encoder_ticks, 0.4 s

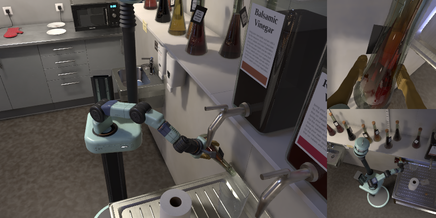R joints -52 65 57 66 55 -14, 220 471 1055, -39 71 -59, 24 -54 -81, 56. Torso joints 843. Camera 1060 128 1885, -81 12 -57, 14 99 1
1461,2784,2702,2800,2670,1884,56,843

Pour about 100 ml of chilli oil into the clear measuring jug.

1460,2802,2666,2806,2687,1944,46,843
